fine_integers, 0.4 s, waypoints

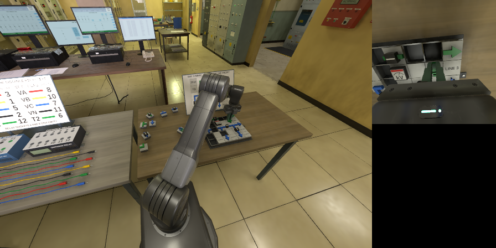R 510 -534 843, 0 0 -100, -3 -100 0, 9. Base. Head -16 43. Camera -89 -26 1469, 70 -20 -69, -28 -96 0
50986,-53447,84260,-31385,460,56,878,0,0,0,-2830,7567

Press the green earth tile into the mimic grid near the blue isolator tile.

50959,-53505,84016,-31387,459,43,2378,16,2,4,-2821,7564
